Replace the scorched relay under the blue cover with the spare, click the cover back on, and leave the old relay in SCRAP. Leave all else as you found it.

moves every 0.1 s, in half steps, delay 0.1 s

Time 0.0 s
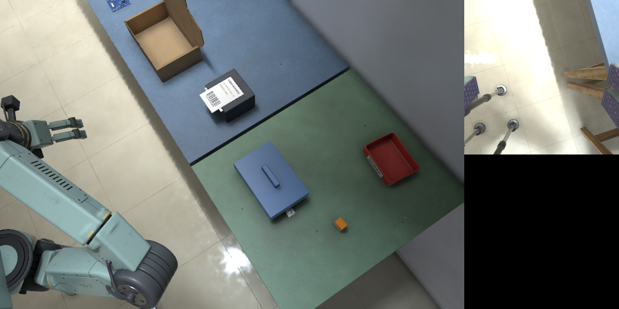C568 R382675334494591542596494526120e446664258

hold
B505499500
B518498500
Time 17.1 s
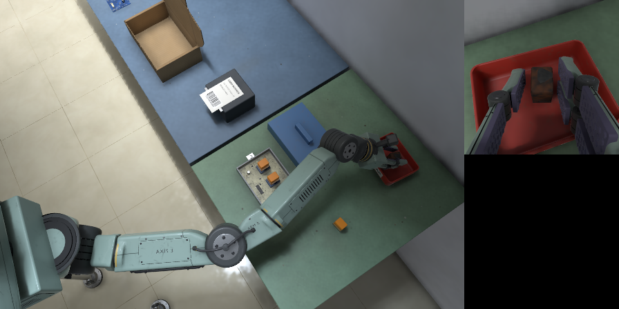C568 R596737340577563511514500401034e480708276

R500484500
R500468500500502500510
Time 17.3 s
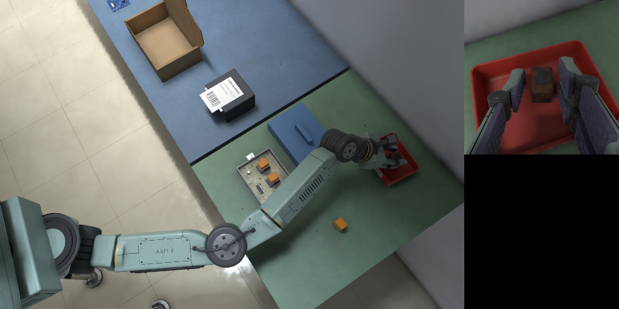C568 R596737340577563511514500401034e480708276

R499450498500504500500
R495446494500510500500
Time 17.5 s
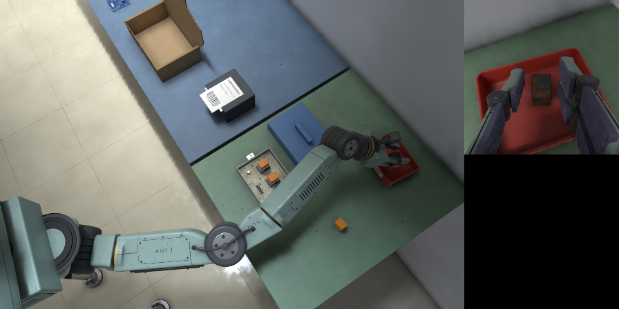C568 R596732340577563510513500401038e480707277

R481448477501520502500
R465456459500530503500
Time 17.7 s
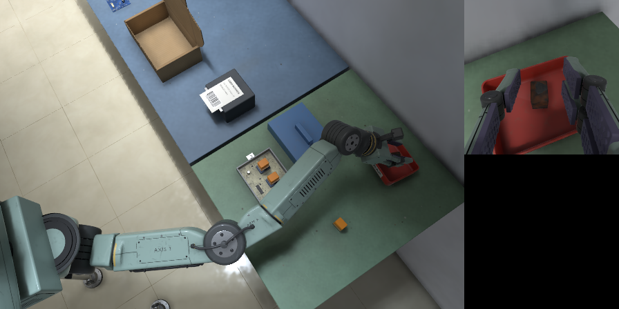C568 R595726339577563506508500400044e480703278

R454468444500536503500
R449484441502536503500
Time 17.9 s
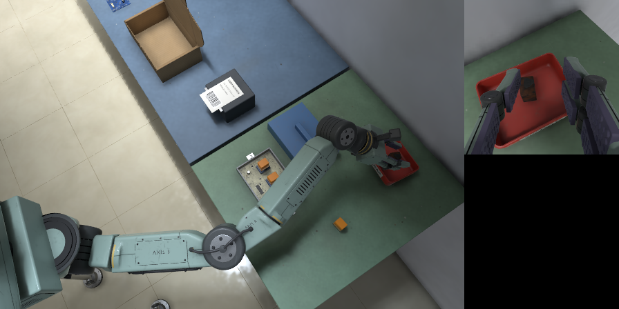C568 R591721334577564497496501400044e480701275

R449496438501536504500
R449500438500536503500
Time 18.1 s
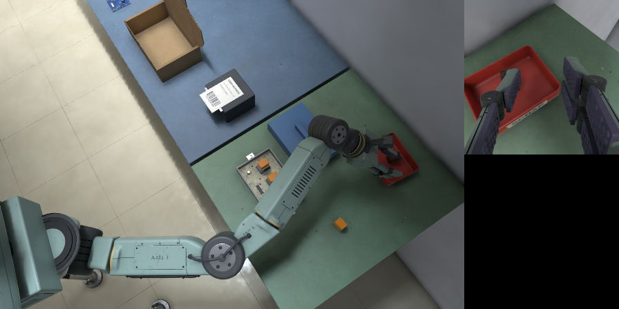C568 R585720327575565488482502402044e480700270

R446502438500536503500
R446502438501536504500
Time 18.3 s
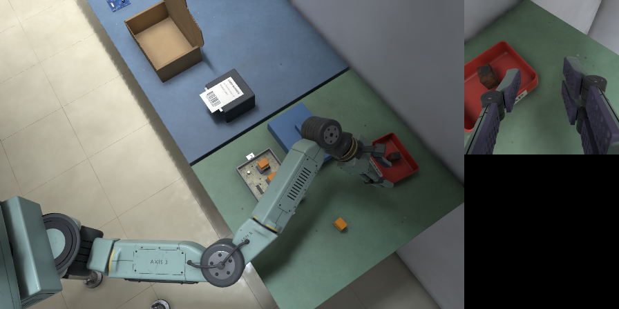C568 R579720320573565478469502405044e480700266

R446502438501536504500e496480471
R446502440501536504500e493462470
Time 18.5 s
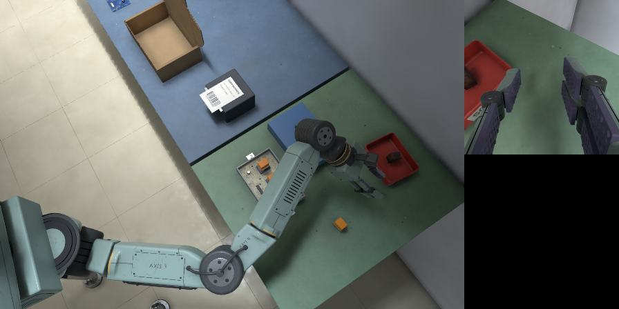C568 R573720314568566469457502410044e479700262

R446502438499536506500e492452476
R446504438499536506500e489452476
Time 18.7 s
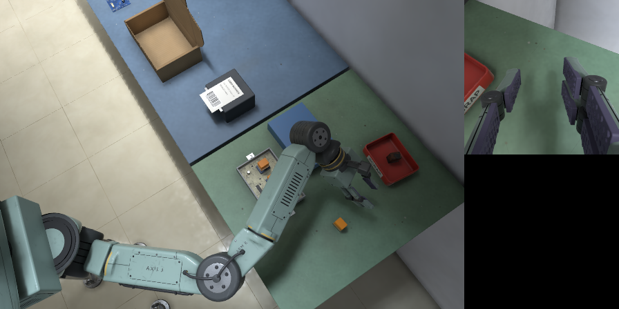C568 R567720307563567461446502416044e478696259

R446508438501538504500e488452477
R448516444501536504500e489460481
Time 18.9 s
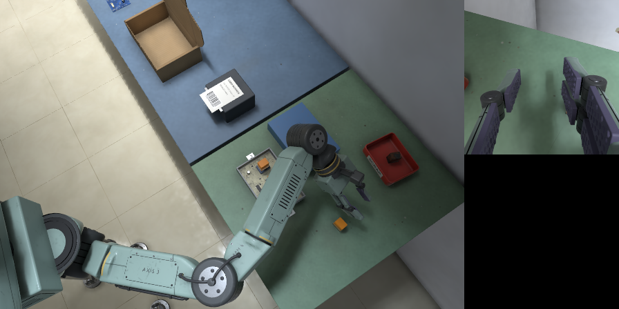C568 R561720300557567453435501424044e477691255

R463526460501530504500e492470493
R479532475501522504500e497484502
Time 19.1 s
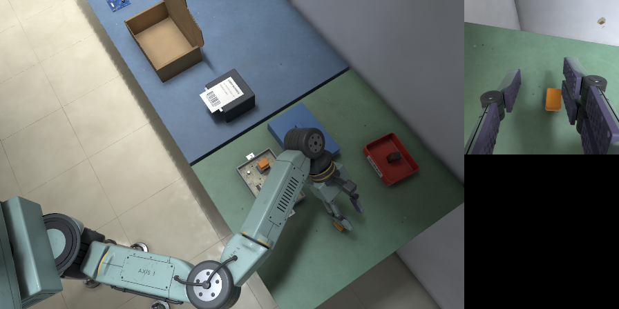C568 R556722295550568446426501433044e476686253

R490522490e501496504
R498508497501504502500e501496504
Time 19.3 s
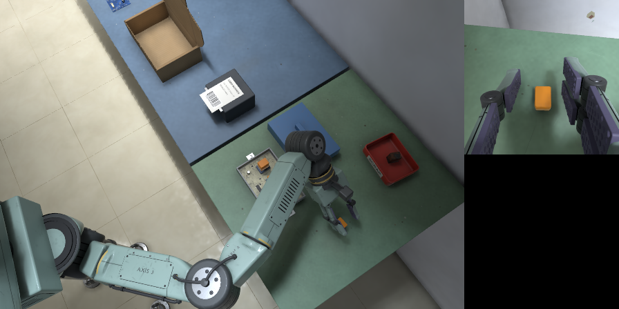C568 R554726293545569443422500438044e476684253

Re501496504
hold
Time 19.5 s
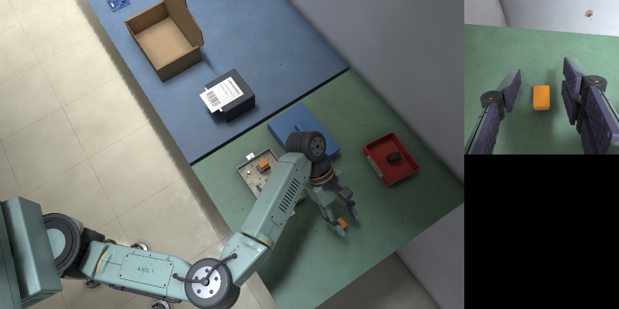C568 R554726293545569443421500439044e476684253

R500502500
R498514501e500498500
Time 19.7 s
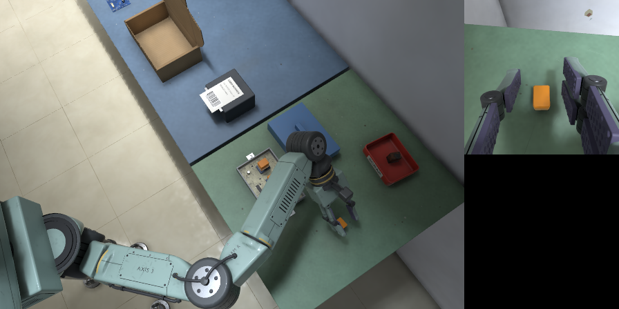C568 R554726293544569443421500439044e476684253

R497528502e498492501
R498540501500498500500
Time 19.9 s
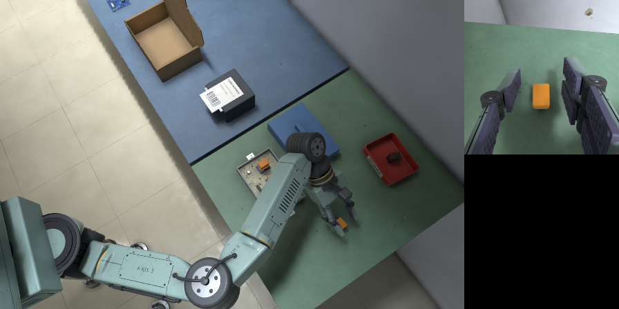C568 R554728293544569443421500439044e476684253

R500542500
R500536500
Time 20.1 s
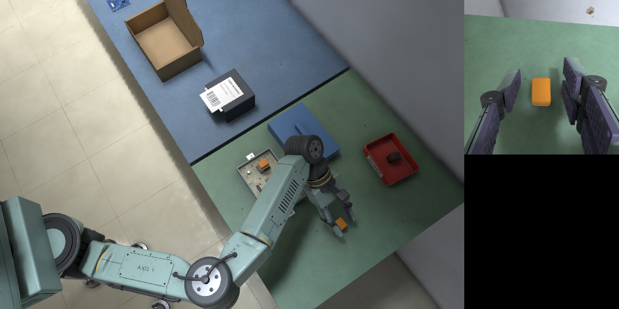C568 R554733293545569443421500438044e476684253

R498524501
R498512501
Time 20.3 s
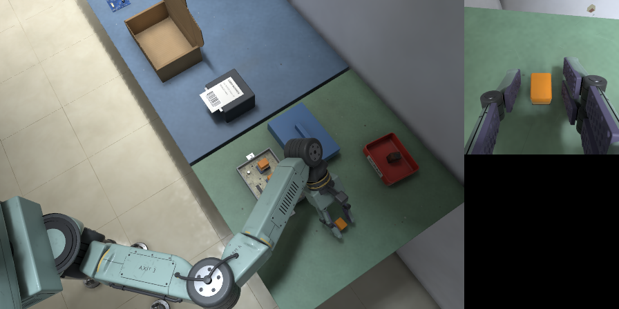C568 R554736293545569443421500438044e476686253

R500504500
hold
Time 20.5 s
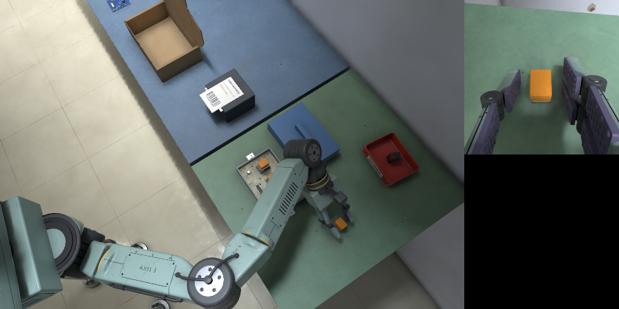C568 R554737293545569443422500438044e476686253

R502500499500500500468
hold
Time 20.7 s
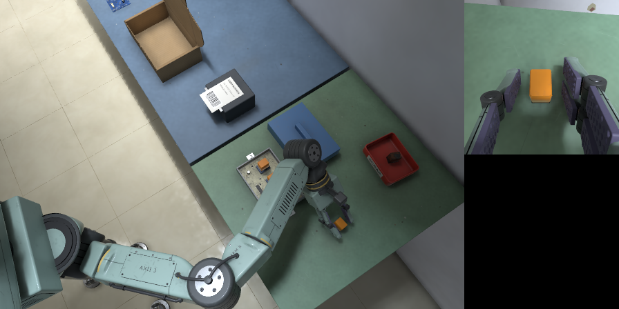C568 R554737293545569443422500438044e476687253

hold
hold
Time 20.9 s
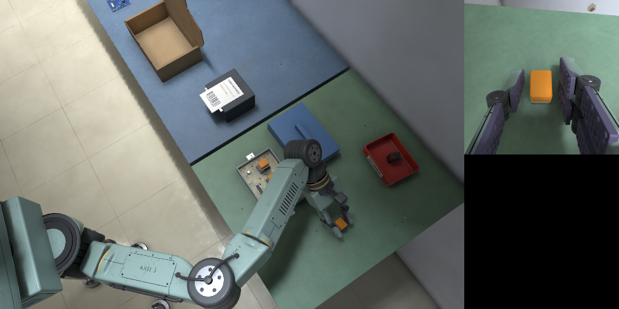C568 R554737293545569443422500438032e476687253

hold
hold
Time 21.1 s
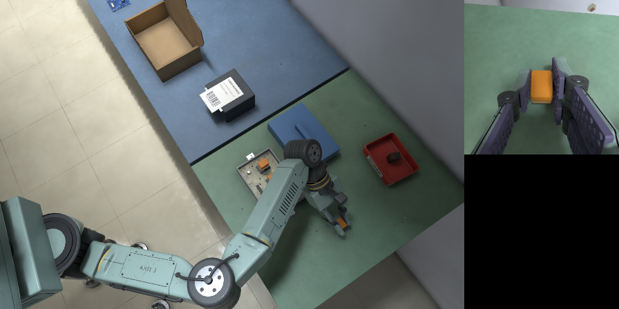C568 R554737293545569443422500438021e476687253

hold
hold
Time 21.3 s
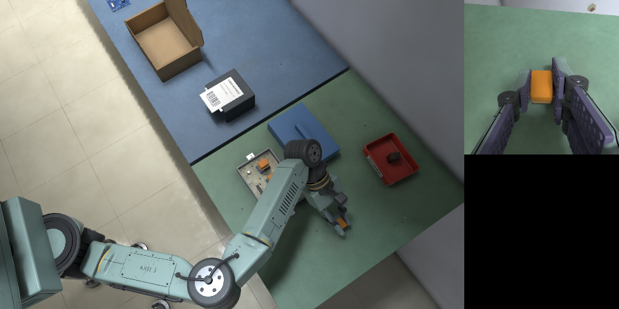C568 R554737293545569443422500438020e476687253

hold
hold
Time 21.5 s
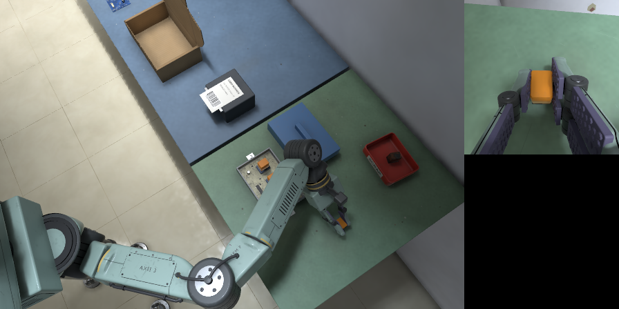C568 R554737293545569443422500438020e476687253

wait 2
R500484500
R498466501
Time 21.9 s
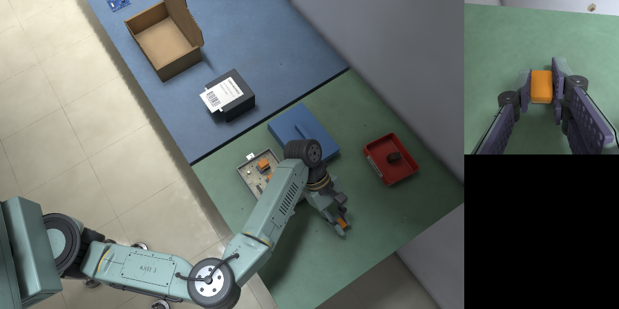C568 R554737293545569443422500438020e476687253

R498454501500490500500
R498454501498480501500
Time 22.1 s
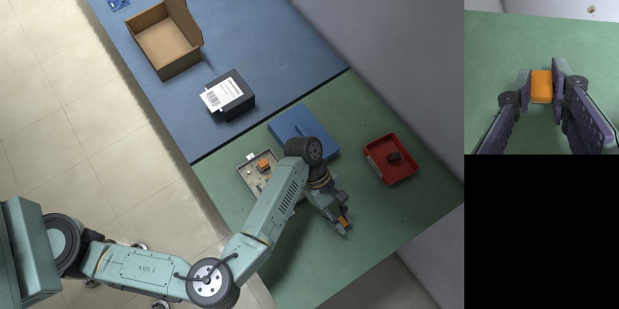C568 R554732293546569444422500437020e476685253

R495456504500472500500
R489458508500466500500
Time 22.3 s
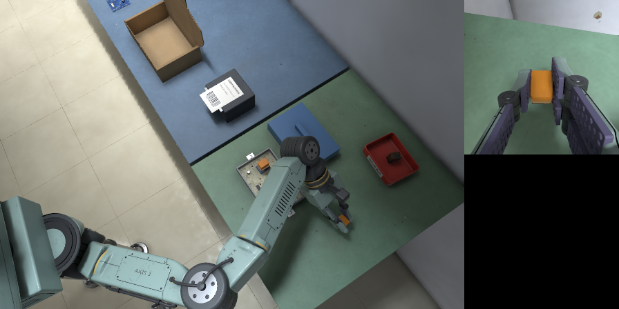C568 R554727293551569448428500430020e474682250

R481462511500466500500
R475468516501466502500
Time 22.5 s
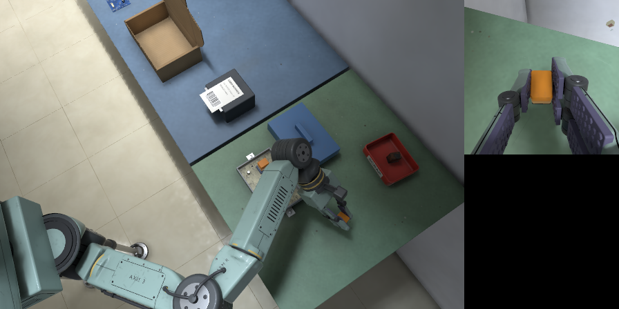C568 R552723294557569455439500421020e472678245

R470474517500464500500
R466480518500464500500
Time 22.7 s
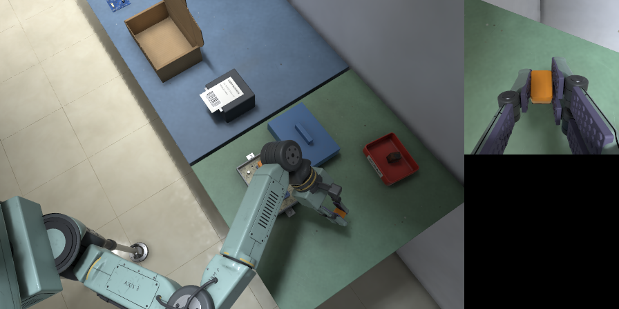C568 R549719296562569463449500414020e469676240

R463486520500464500500
R462490523500466500500
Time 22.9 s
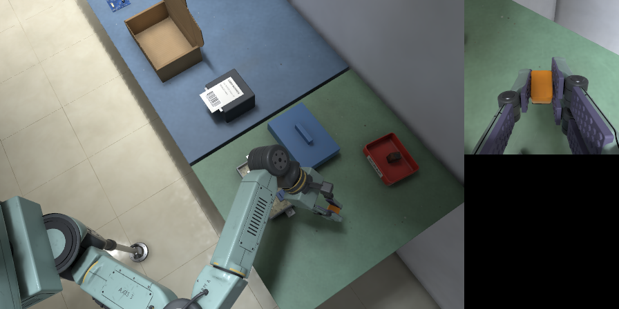C568 R545717299567569473462500407020e466674235

R462494523501466502500
R461496521500464503500
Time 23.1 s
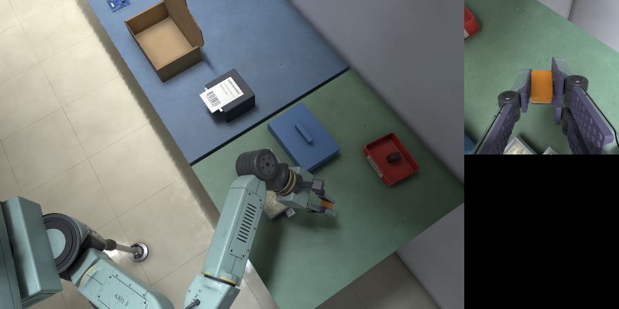C568 R541717301570568481475500403020e463674230

R461498521500464500500
R462500523500464500500
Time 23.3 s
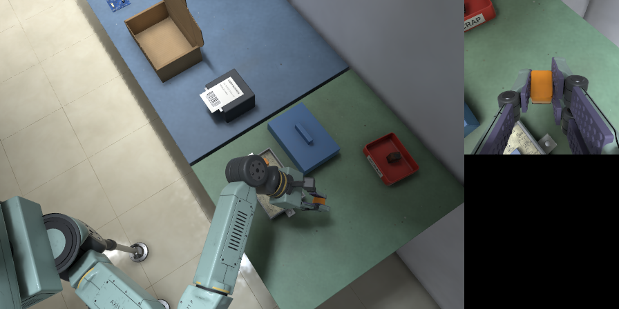C568 R536716303572569491488499401020e460674225

R461500524501464502500
R459500522501464502500
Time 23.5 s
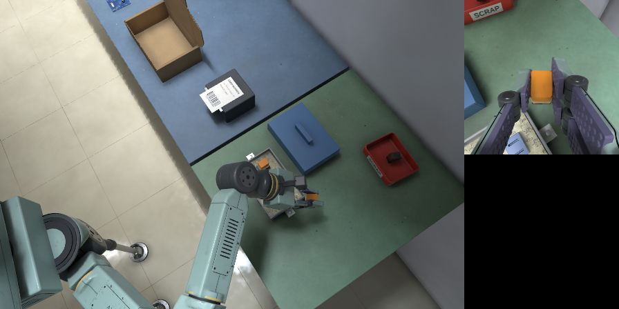C568 R532716306573569501502499400020e458675221

R461502521500464500500
R461504521500466500500
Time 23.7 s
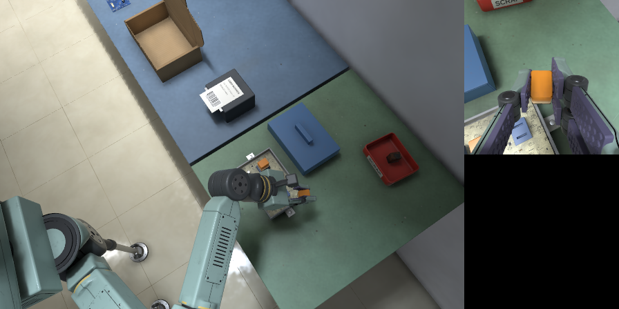C568 R527716308572569511516500401020e455676217

R461510521501464502500
R463514520501464502500e477520469
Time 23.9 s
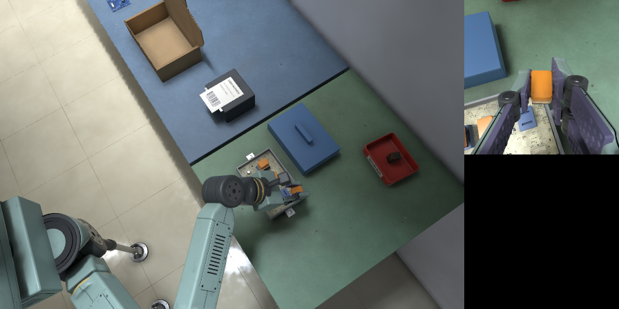C568 R523717311570569521529499404020e453679213

R469524518500464500500
R476534515500466500500
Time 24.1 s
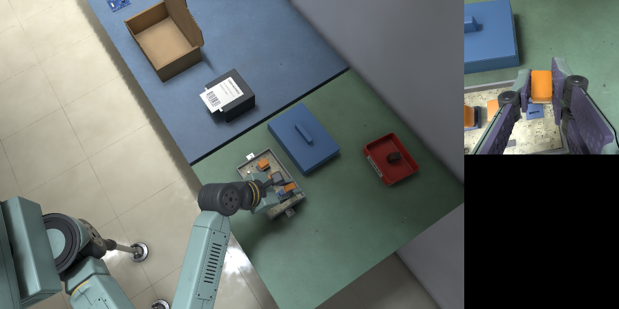C568 R519718313566569530542500409020e450681210

R488542507501480502500
R497548502501492502500
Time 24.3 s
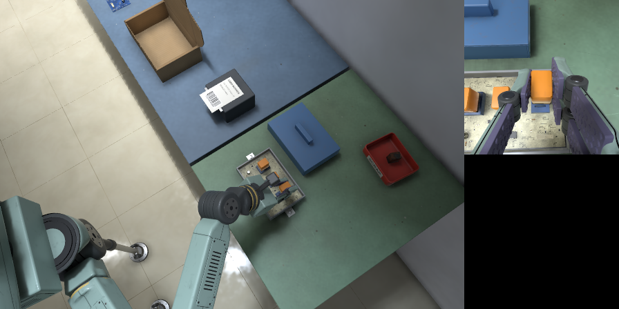C568 R517723315562569538552500415020e449685207

R500540500
R500528500
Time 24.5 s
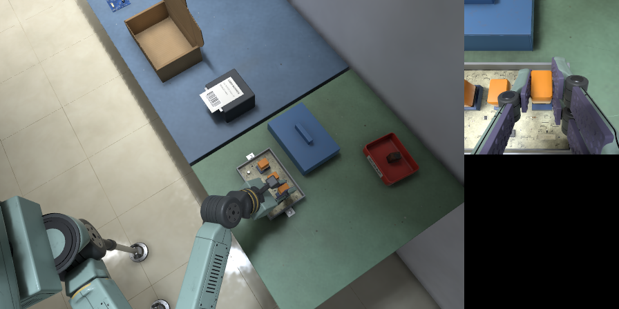C568 R517728315561569539554500416020e448688206

R499514498
hold
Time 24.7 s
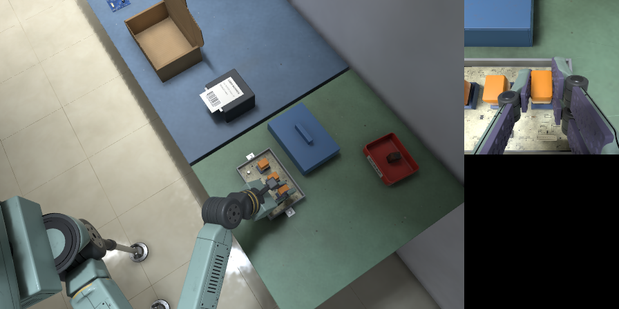C568 R517731315561569539553500416020e449690206

hold
R500500500
hold
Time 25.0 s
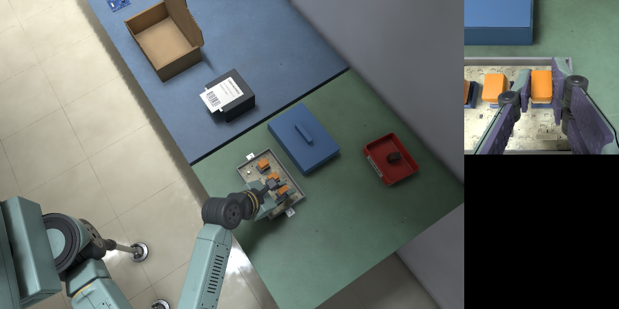C568 R516731315561569539553500415020e449691206

R502504499
R502506499
R503506500
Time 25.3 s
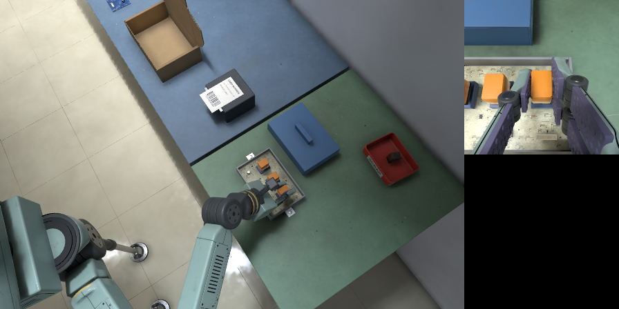C568 R517731315561569539553500415020e449691206

R502506499
R500508500
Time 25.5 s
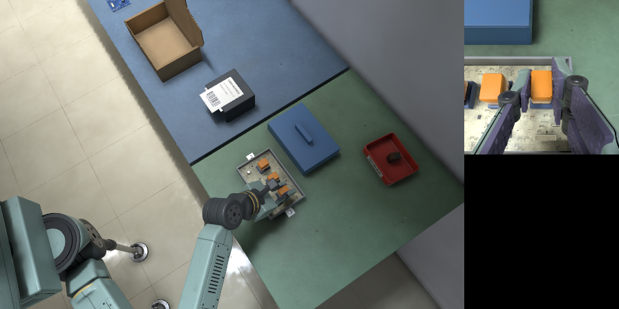C568 R517732315561569539553500415020e449691206

R500512500
R500516500
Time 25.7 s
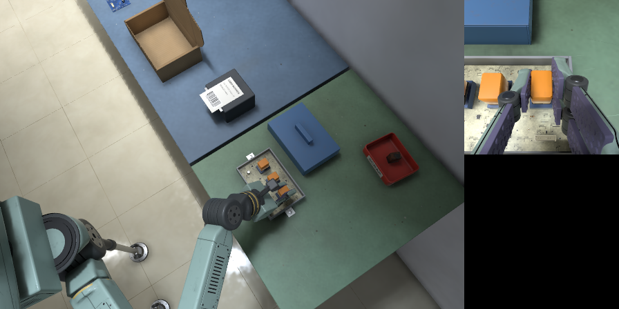C568 R517732314561569539553500415020e449692206

R501518502498500501500
R501522502
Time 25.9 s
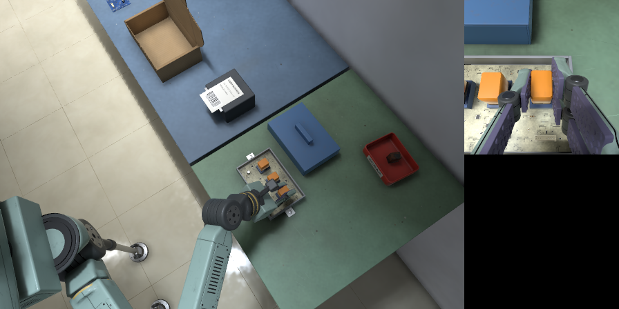C568 R517732314562568539553500415020e449692205

R503526500498500504500
R503528500
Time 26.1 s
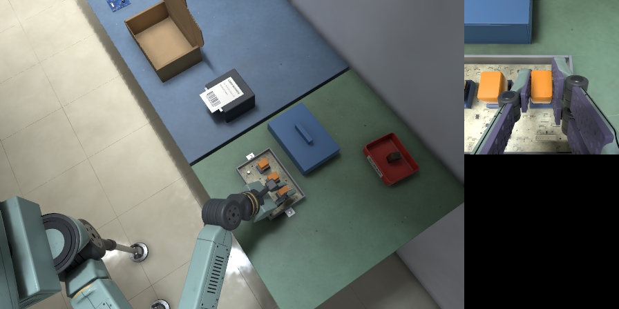C568 R517732314562568539553500415020e449692206

R503530500
R501526502
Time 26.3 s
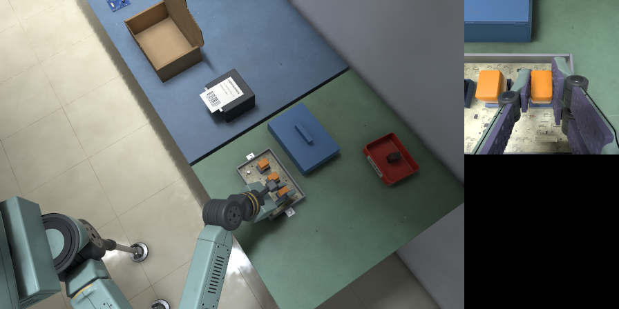C568 R517733314562569539553500416020e449693206

hold
hold
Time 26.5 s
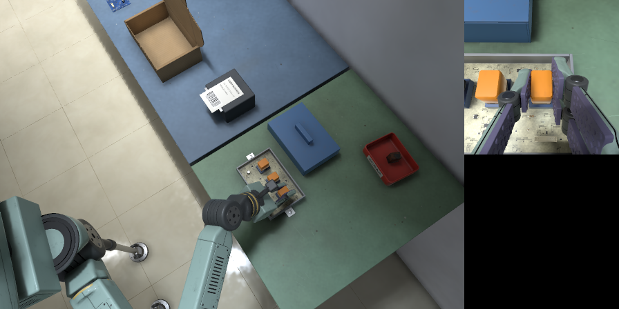C568 R517733314562568539553500415020e449693206

R500516500
R500506500498500504500
